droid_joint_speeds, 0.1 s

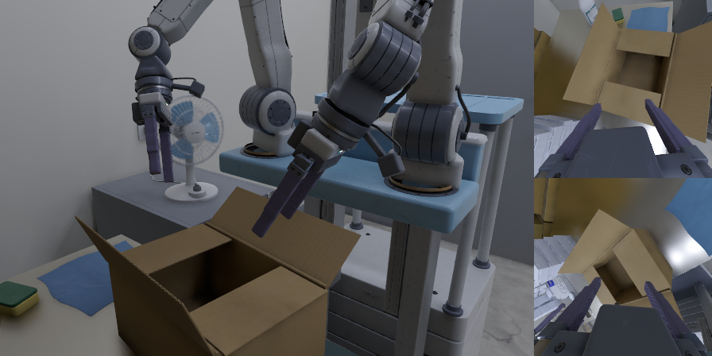R joints 21 0 137 43 44 -3, 591 -179 1074, 28 40 -87, -69 -54 -48, 80. L joints 6 4 133 46 42 -119, 615 105 1073, 22 -45 -86, -96 -23 -13, 80. Torso joints 746. Camera 1024 423 1308, -73 -60 -32, -63 77 0

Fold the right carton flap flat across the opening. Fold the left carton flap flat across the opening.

done
